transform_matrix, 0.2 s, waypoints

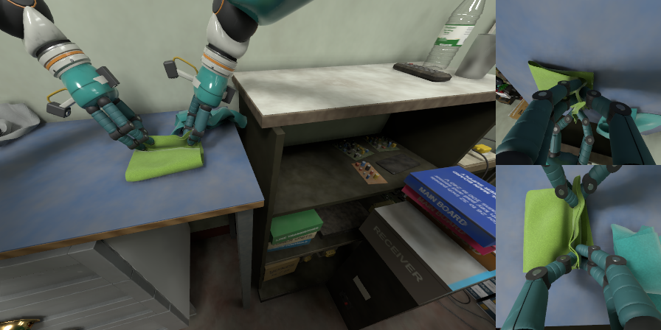R 532 123 849, -11 45 -89, 97 23 0, 0, tips 0 -8 145, 12 4 147, -12 3 147. L 509 219 856, -7 -46 -88, 95 23 -20, 0, tips 0 9 146, 12 -3 147, -12 -2 147. Base. Head 0 40. Camera 193 0 1054, 77 0 -64, 0 -100 0
right matrix: -0.208 0.972 -0.107 0.532 0.861 0.234 0.452 0.123 0.465 0.002 -0.886 0.849; gripper: 0.000; thumb: 0.000 -0.008 0.145; index: 0.012 0.004 0.147; middle: -0.012 0.003 0.147
left matrix: -0.292 0.954 -0.071 0.509 0.857 0.229 -0.461 0.219 -0.423 -0.196 -0.885 0.856; gripper: 0.000; thumb: 0.000 0.009 0.146; index: 0.012 -0.003 0.147; middle: -0.012 -0.002 0.147
base: 0.000 0.000 0.000
head: 0.000 0.699

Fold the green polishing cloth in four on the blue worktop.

right matrix: -0.211 0.972 -0.107 0.532 0.860 0.237 0.452 0.123 0.464 0.003 -0.886 0.849; thumb: 0.000 0.004 0.138; index: 0.012 -0.004 0.142; middle: -0.012 -0.005 0.142
left matrix: -0.296 0.953 -0.073 0.507 0.859 0.232 -0.456 0.221 -0.417 -0.197 -0.887 0.852; thumb: 0.000 -0.004 0.139; index: 0.012 0.006 0.141; middle: -0.012 0.006 0.142
